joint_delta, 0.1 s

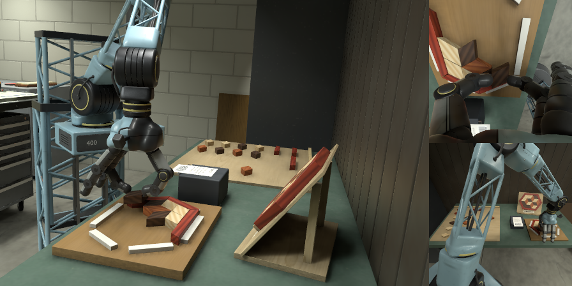R joints -20 35 -43 107 30 50 104, 672 -142 65, 0 0 -100, -79 -61 0, 26, tips 0 -27 158, 30 108 170, 0 22 160, -30 108 169. Torso joints 455. Base. Camera 1388 -508 361, -76 62 -21, 62 78 6

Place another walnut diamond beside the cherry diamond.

R503504503500503497498485t500502499i500500500m500497499r500500500 B500500500
